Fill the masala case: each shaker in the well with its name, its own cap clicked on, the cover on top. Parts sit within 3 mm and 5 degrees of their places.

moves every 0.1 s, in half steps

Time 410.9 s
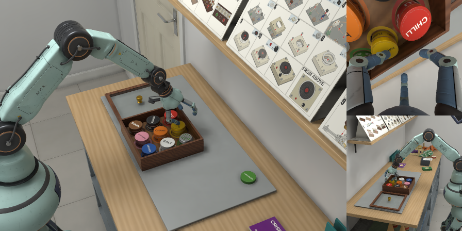C538 R499772596542589518561458567072t500458645i539523646m460523647e415659552

hold
R504514505t500493502
Rt500492502
R504502502t500500501i497498500m503498499
R506482500t500505500i492495499m509495499
R517464483500500497500t500511498i486492497m514492497
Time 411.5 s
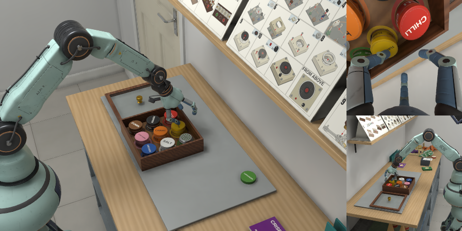C538 R499771596542589518561458567067t500459646i537521646m464521646e414659551

R534454457497498497500t500498500i501501500m499501500
R551466434496496498500m494503501
R560486426494496500500
R565498422492496499500
R566502421490494498500
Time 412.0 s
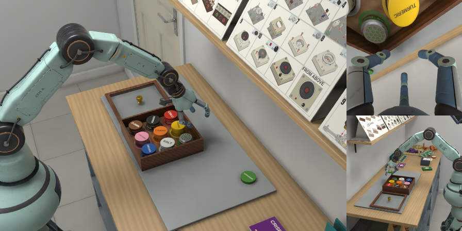C538 R513764579543589515558460571069t500457646i537521646m463521646e418659543

R565504422490494498500
R565504422489494496500
R564504421487494498500
R564504421489494499500
R564504421489494499500
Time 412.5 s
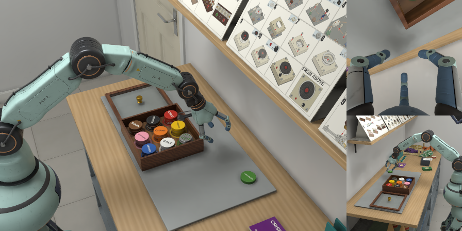C538 R530765557543590509553467578070t500457646i537522646m463521646e428667535

R564504421489494496500
R566504421489494496500
R566504421490496498500
R563508424492496499500
R559510427493496498500
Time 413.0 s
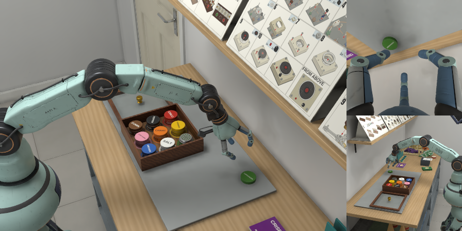C538 R548766535543590502548474584070t500457646i537522646m463521646e438683526

R549516441495498497500
R535522458496500498500
R520518477
R508508493
hold
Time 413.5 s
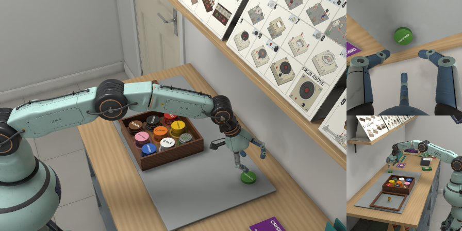C538 R556770525544590500547476585070t500457646i537522646m463521646e443696522

hold
R500500500
hold
hold
R510520499
R519542497
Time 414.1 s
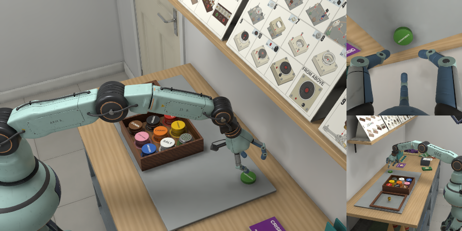C538 R557773525544590500547477585070t500457646i537522646m463521646e444698522

R519564497
R514568498
R508560501
R504542499
R503524500
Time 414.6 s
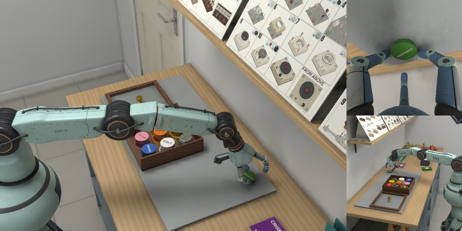C538 R560787525544590500548477585070t500457646i537522646m463521646e446716521

R502512499
hold
R500502500
hold
hold
Rt500498501
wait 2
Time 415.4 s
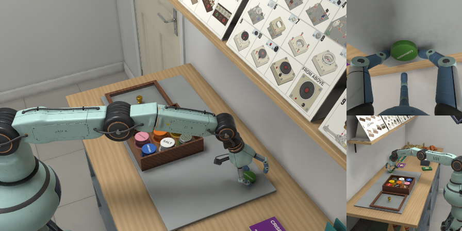C538 R560788525544590500547477585070t500457646i537522646m463521646e446717521

Rt500499500i493496502
R500502500t500506500
Rt500508500i493496501
Rt500511499i491494499
Rt500511499i491493499
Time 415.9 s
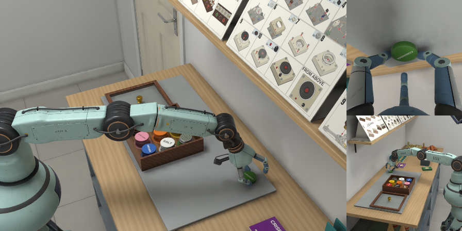C538 R560788525544590500547477585064t500461647i532521648m463521646e446717521

Rt500510498i491492499
Rt500508497
Rt500506497
Rt500504497
Rt500503498
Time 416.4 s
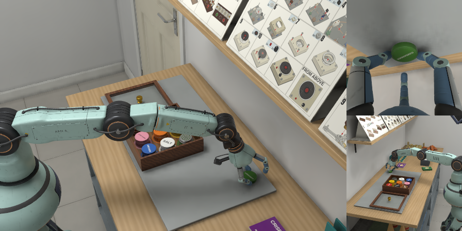C538 R560788525544590500547476585063t500462646i530522649m463521646e446717521

hold
hold
R500476500
R500448500
R498420501
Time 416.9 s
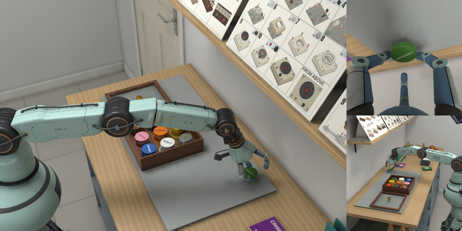C538 R560781525544590500547476585063t500460645i529521649m463521646e446713521

R494410505
R475422520
R454446535498502501500
R437464550498506501500
R424482559500506500500
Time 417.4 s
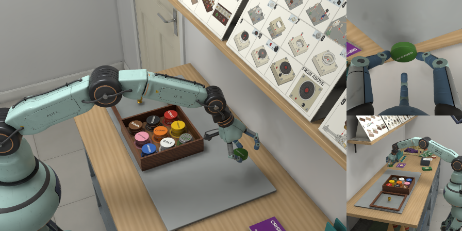C538 R549765534545589499550476584063t500460645i529521649m463521646e440686525

R415494566501508502500
R413500568500510503500
R416502568500508503500
R414504569500508503500
R416502565500510503500
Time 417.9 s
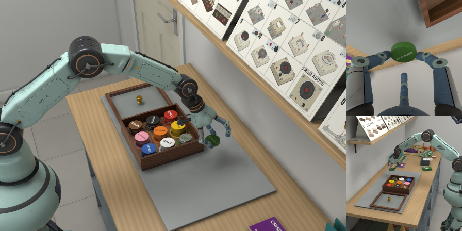C538 R528765551544590496555476580063t500460645i529521649m463521646e426665535

R416502565498510501500
R417504567498508501500
R421508564501506502500
R438516551501506502500
R458526534
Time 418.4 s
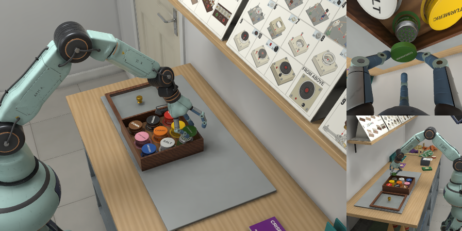C538 R507766567544590493561476575063t500460645i529521649m463521646e416657544

R477526520
hold
R497502500
hold
hold
hold
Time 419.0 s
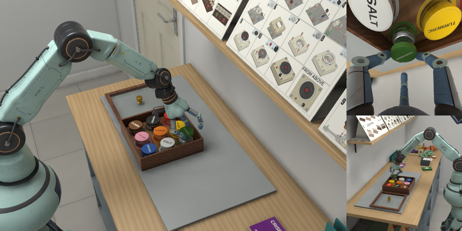C538 R504770570543590493562477575063t500460645i529521649m463521646e416657546

R500510500503500503500
R497518500504500505500
R497522500504500505500
R497522500
R500520500
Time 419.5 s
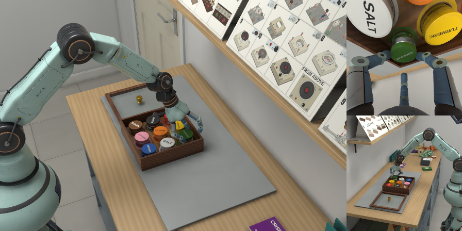C538 R503774570541591495562477575063t500460645i529521649m463521646e418659546

R500516500
R500510500
hold
hold
hold
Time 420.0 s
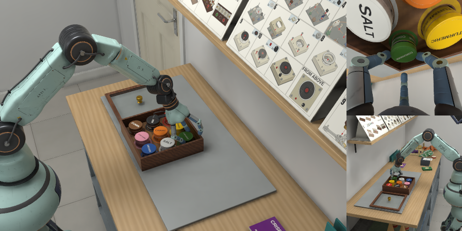C538 R503776570541591495562476575063t500460645i529521649m463521646e419660546

Rt500500501i497496499
Rt500499500i499500500
Rt500498500i502501500m498501500
Rt500497500i504502500m496502500
Rt500494500i511504499m495503500
